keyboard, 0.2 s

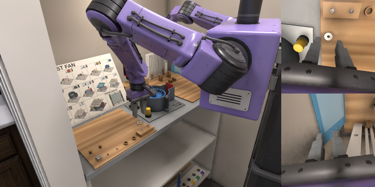R 237 324 1398, 29 92 27, -68 39 -62, 21. L -29 454 732, 0 100 0, -84 0 -55, 35. Base. Camera 522, -2 44 90, 100 5 0

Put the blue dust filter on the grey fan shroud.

R> d2 f5 w1
